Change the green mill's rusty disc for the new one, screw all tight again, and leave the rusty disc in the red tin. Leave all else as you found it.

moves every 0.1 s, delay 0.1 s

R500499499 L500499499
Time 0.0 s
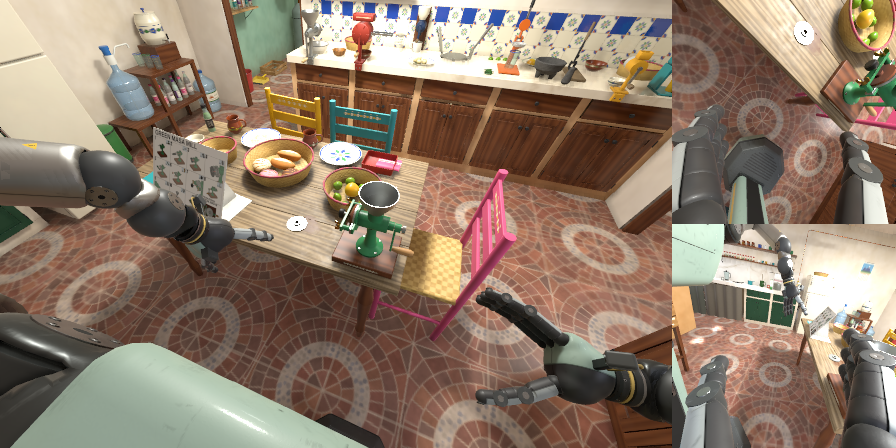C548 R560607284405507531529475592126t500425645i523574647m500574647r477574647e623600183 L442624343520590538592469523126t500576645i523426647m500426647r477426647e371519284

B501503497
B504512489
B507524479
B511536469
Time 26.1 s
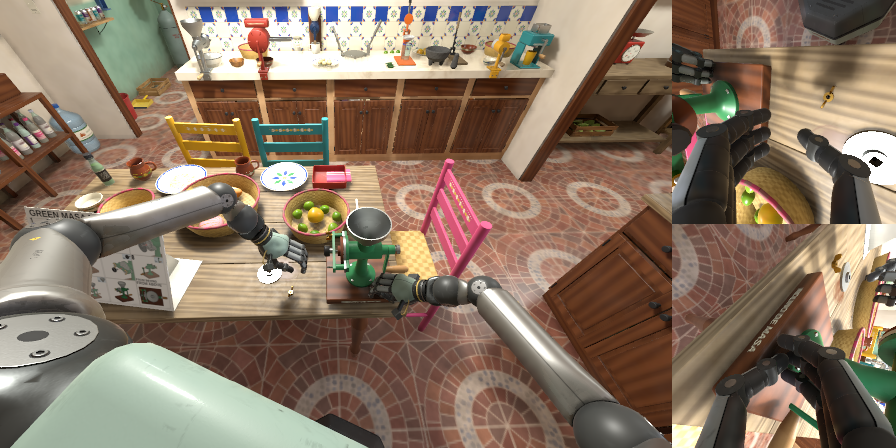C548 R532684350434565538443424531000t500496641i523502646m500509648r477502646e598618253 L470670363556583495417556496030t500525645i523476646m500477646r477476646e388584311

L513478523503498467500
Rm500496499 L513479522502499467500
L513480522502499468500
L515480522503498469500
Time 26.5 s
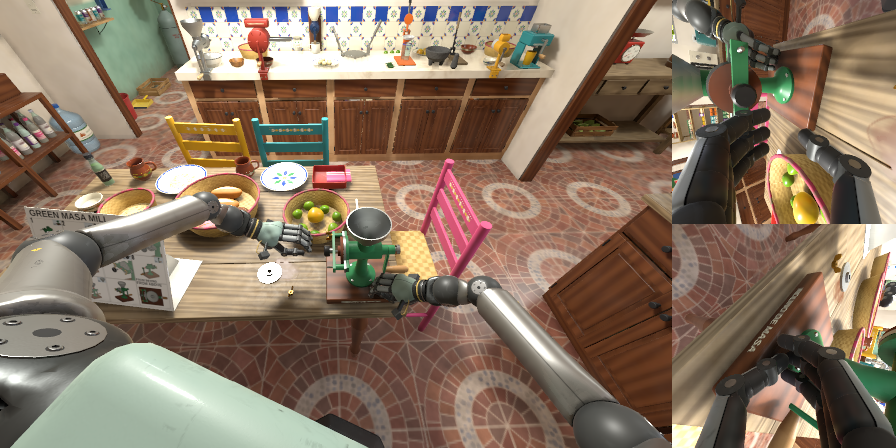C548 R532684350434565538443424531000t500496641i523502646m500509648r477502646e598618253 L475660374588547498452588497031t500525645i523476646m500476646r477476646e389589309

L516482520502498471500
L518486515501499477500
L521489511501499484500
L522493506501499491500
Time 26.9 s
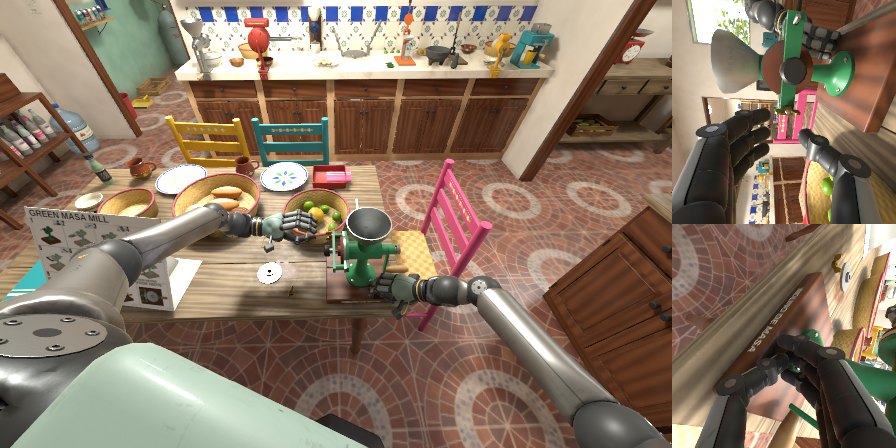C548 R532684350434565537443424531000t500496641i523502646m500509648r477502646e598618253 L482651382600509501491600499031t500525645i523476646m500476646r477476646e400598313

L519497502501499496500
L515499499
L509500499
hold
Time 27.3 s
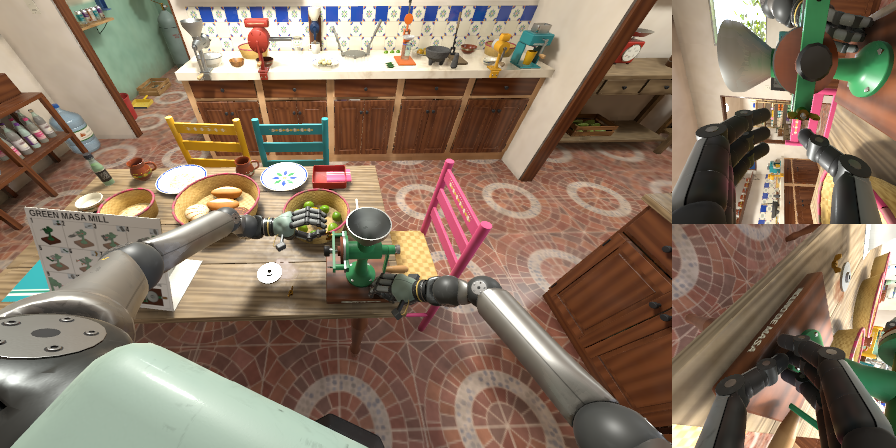C548 R532684350434565538443424531000t500496641i523502646m500509648r477502646e598618253 L489649384600500502500600500031t500525645i523476646m500476646r477476646e405602314

L502499500
hold
hold
hold
L501507490
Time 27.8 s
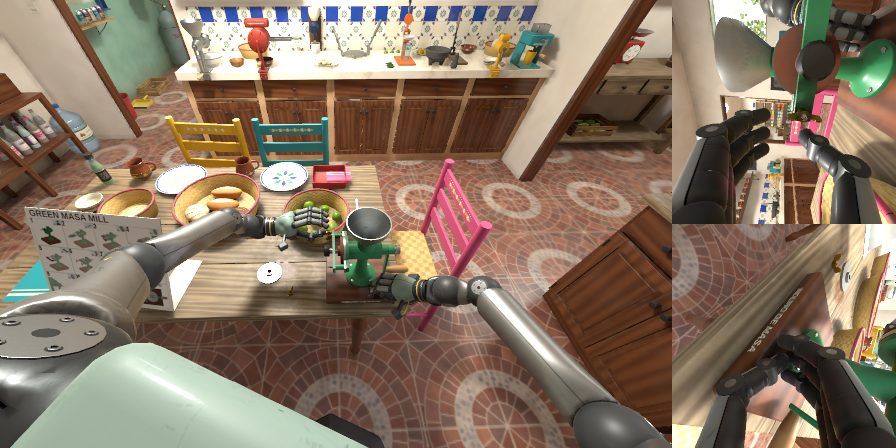C548 R532684350434565538443424531000t500496641i523502646m500509648r477502646e598618253 L490649385600500502500600500031t500525645i523476646m500476646r477476646e406602314

L502513482
L502506477499500500500
L501494477
L501484483
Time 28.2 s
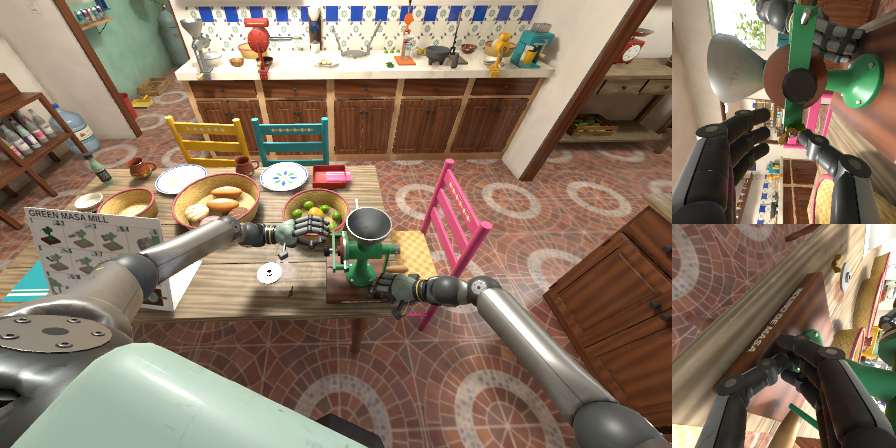C548 R532684350434565537443424531000t500496641i523502646m500509648r477502646e598618253 L490652378600500502500600500032t500526645i523476646m500476646r477476646e403605310

R502506497 L501477494
L501478508
L500486518
R502507497 L500498522t500497499
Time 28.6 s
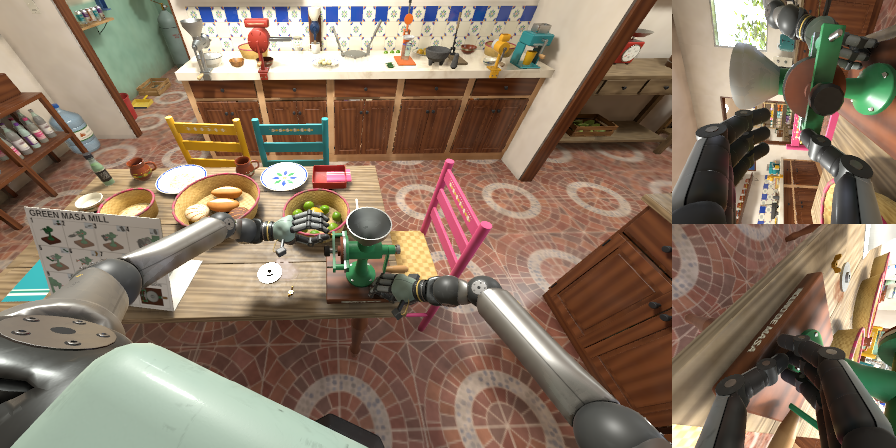C548 R532684350434565538443424531000t500496641i523502646m500509648r477502646e598618253 L490645377600500502500600499034t500528645i523476646m500476646r477476646e398604306

L500510520t500497499
L500519509
L501523498
L501518485t500502501
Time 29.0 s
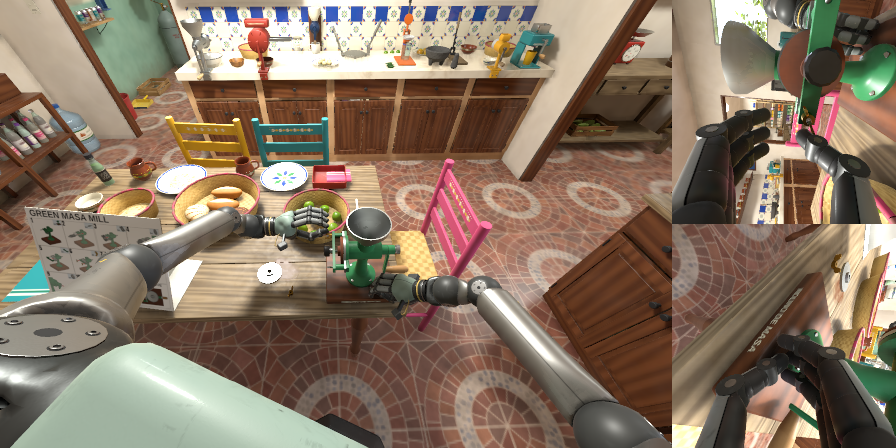C548 R532684350434565537443424531000t500496641i523502646m500509648r477502646e598618253 L490649383600500502500600499028t500522644i523476646m500476646r477476646e405602313

L502508477t500503501
L501495477t500504502
L501483482500500500500t500504501
L501477494t500502501
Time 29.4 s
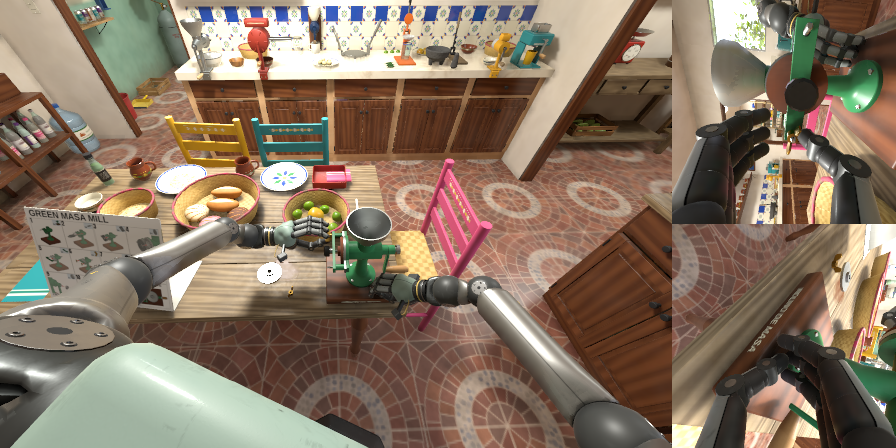C548 R532684350434565537443424531000t500496641i523502646m500509648r477502646e598618253 L490651376600500502500600499032t500527645i523476646m500476646r477476646e401605308

L501478507t500499500
L500487518
L500498522t500496499
L500510519t500496499
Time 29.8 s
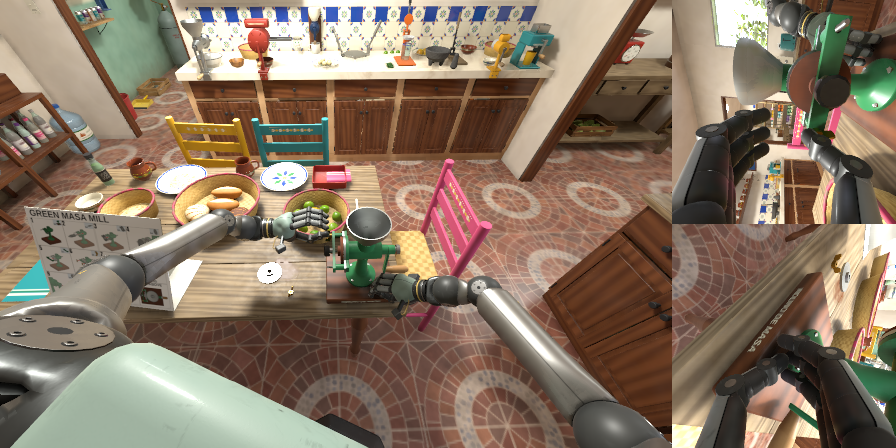C548 R532684350434565538443424531000t500496641i523502646m500509648r477502646e598618253 L490644380600500502500600499034t500529646i523476646m500476646r477476646e399603308

L500519512t500497499
L501523497
L501518485
L501507477t500503501
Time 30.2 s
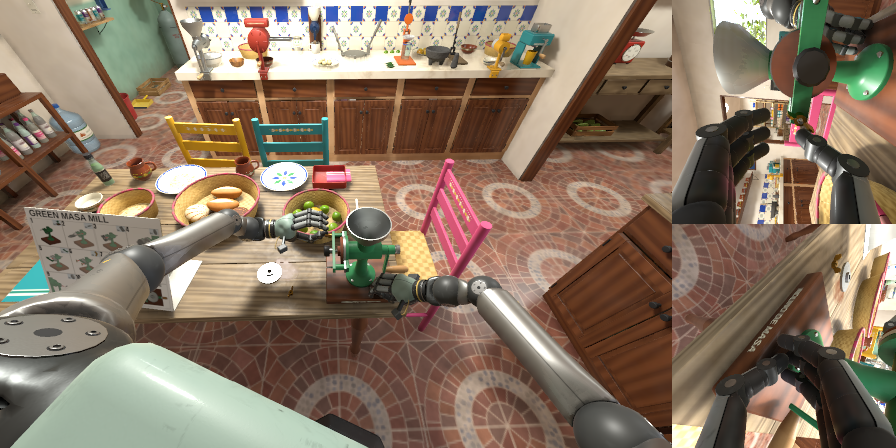C548 R532684350434565537443424531000t500496641i523502646m500509648r477502646e598618253 L490651382600500502500600500028t500522644i523476646m500476646r477476646e405603313

R502506497 L501495476t500504501
L501483482t500504501
L501476494
L501478508
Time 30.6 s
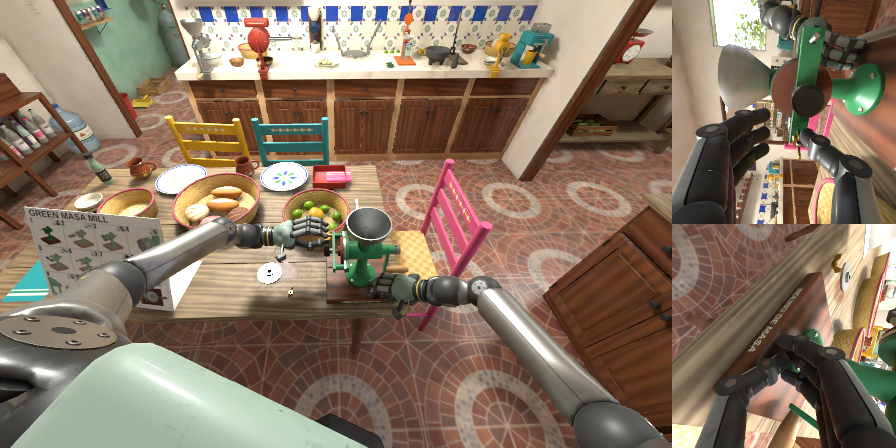C548 R532684350434565537443424531000t500496641i523502646m500509648r477502646e598618253 L490648375600500502500600500034t500528645i523476646m500476646r477476646e399605306

L501486518t500497500
R502507497 L500499522
L500511520t500496499
L500520509
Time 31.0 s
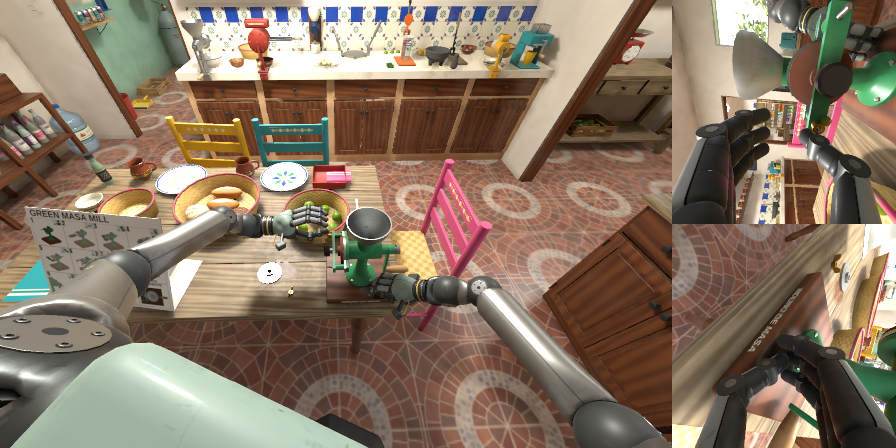C548 R532684350434565538443424531000t500496641i523502646m500509648r477502646e598618253 L490645382600500502500600499031t500525645i523476646m500476646r477476646e401603310

L501523496
L501517484
L501507477t500503501
L501494477t500504501
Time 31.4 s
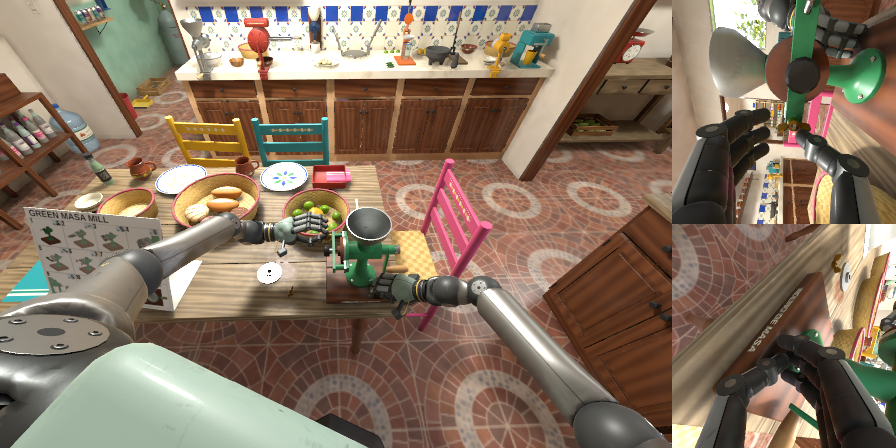C548 R532684350434565537443424531000t500496641i523502646m500509648r477502646e598618253 L489652380600500502500600500028t500522644i523476646m500476646r477476646e405604312

L501483482
L501477495t500501500
L501479508
L501487519t500498500
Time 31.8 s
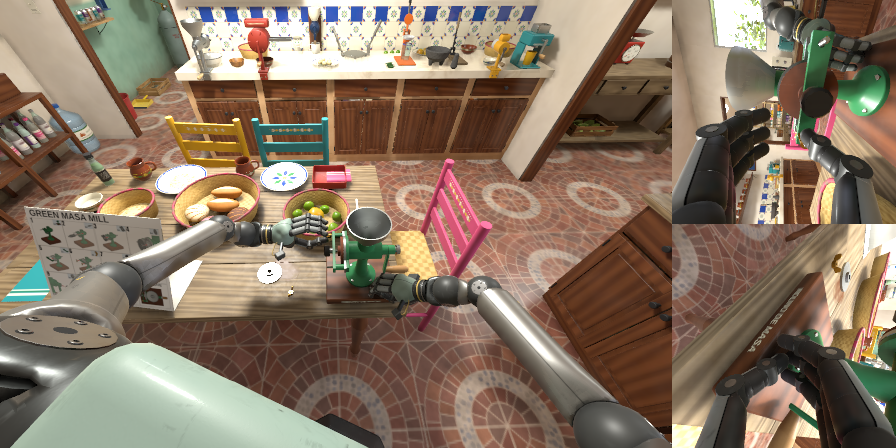C548 R532684350434565538443424531000t500496641i523502646m500509648r477502646e598618253 L490646376600500502500600500034t500529645i523476646m500476646r477476646e398605305

L500498523
L500510519t500496499
L500519510
L501522496
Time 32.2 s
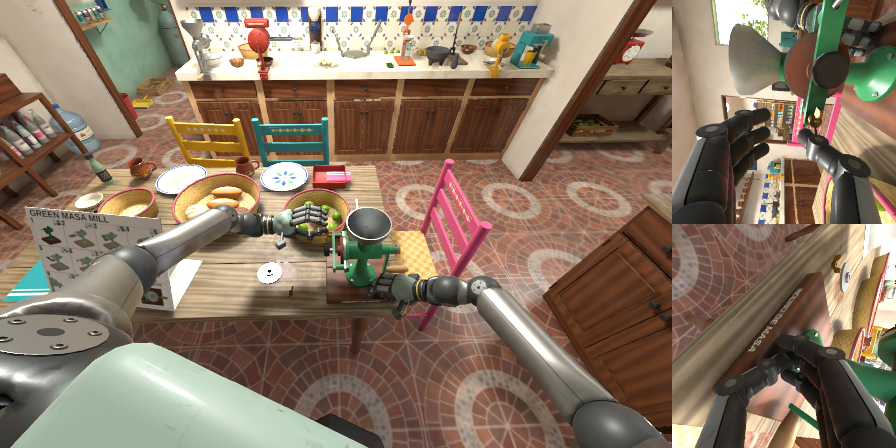C548 R532684350434565537443424531000t500496641i523502646m500509648r477502646e598618253 L489647384600500502500600499030t500524645i523476646m500476646r477476646e403602312

L501518485t500502501
L501507477
L502497476t500504501
R502506497 L503497489
